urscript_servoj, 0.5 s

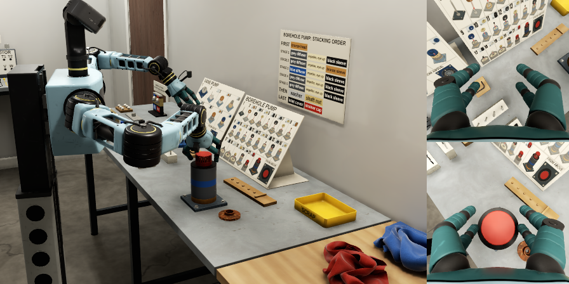R joints 78 63 -82 125 -93 52 -94, 448 -85 176, 27 58 -77, 91 -42 0, 71, tips 19 -44 131, 19 43 131, -19 44 131, -19 -44 131. L joints 29 102 -25 127 -89 48 -75, 480 323 241, 61 -22 -76, -35 -94 0, 59, tips 19 38 131, 19 -37 131, -19 -41 131, -19 42 131. Torso joints 700. Base. Camera 150 -1603 708, 20 93 -30, 98 -21 0
servoj([1.3626, 1.1015, -1.4234, 2.1869, -1.6255, 0.8994, -1.6430]) # right
rq_move(92) # right
set_thumb([0.019, -0.044, 0.131]) # right
set_index([0.019, 0.043, 0.131]) # right
set_middle([-0.019, 0.044, 0.131]) # right
set_ring([-0.019, -0.044, 0.131]) # right
servoj([0.5097, 1.7822, -0.4430, 2.2227, -1.5514, 0.8341, -1.3038]) # left
rq_move(120) # left
set_thumb([0.019, 0.038, 0.131]) # left
set_index([0.019, -0.037, 0.131]) # left
set_middle([-0.019, -0.041, 0.131]) # left
set_ring([-0.019, 0.042, 0.131]) # left
set_torso([0.700])
set_base([0.000, 0.000, 0.0000])

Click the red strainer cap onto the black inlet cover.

servoj([1.4237, 1.3411, -1.3275, 2.2512, -1.5710, 0.9780, -1.5144]) # right
rq_move(96) # right
set_thumb([0.019, -0.043, 0.131]) # right
set_middle([-0.019, 0.043, 0.131]) # right
set_ring([-0.019, -0.043, 0.131]) # right
rq_move(119) # left
set_index([0.019, -0.038, 0.131]) # left
set_ring([-0.019, 0.042, 0.132]) # left
set_base([0.000, 0.000, 0.0002])
